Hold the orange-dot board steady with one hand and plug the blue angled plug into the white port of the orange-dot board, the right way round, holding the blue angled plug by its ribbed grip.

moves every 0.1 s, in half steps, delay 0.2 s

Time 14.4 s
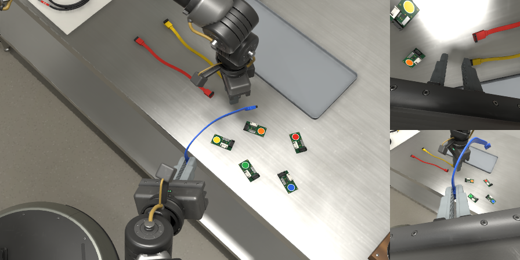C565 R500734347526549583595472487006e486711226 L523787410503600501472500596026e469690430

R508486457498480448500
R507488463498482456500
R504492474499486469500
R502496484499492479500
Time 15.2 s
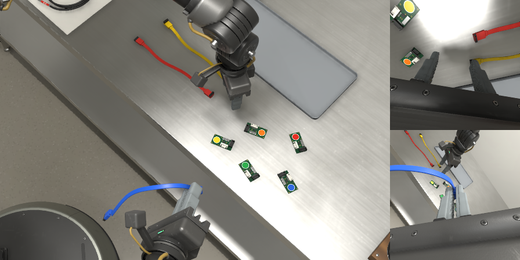C565 R502730333529535589564424510006e474716209 L523787410503600501472500596056e469690430

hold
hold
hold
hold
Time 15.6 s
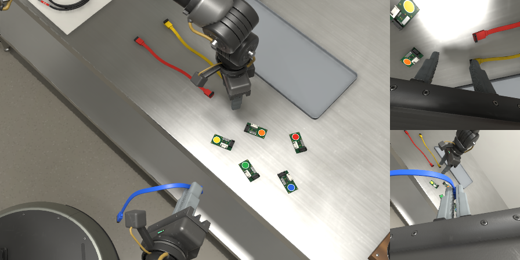C565 R502730333529535589564424509006e474716209 L523787410503600501472500596056e469690430

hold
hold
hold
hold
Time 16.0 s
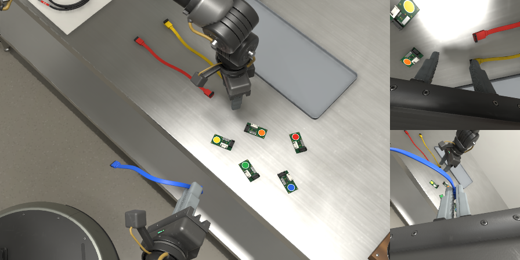C565 R502730333529535589564424509006e474716209 L523787410503600501472500596056e469690430

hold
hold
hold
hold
